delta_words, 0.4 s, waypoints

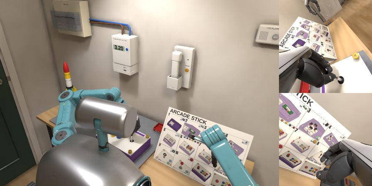R 318 639 604, 0 100 0, 80 0 61, 25, tips 15 27 124, 24 67 126, 6 67 125. L -51 690 881, -1 100 0, -95 -1 31, 5, tips 16 -36 124, 24 -55 125, 6 -56 125. Base. Camera 842, 0 46 89, 100 1 0

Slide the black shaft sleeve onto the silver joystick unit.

R open 1t500500500i500500500m500500500 L left 1 down 6 cw 1 close 5t499492498i499504499m500503499 B500500500
